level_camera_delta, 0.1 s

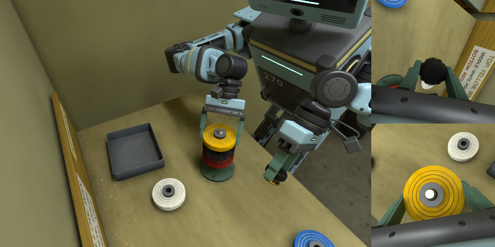R 86 525 502, -17 82 -55, -95 1 30, 96. L 186 447 313, -42 84 -34, -69 -54 -48, 44. Camera 675, -2 68 73, 100 3 0

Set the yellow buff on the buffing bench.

R500477500500500500489 L500500500500500500489
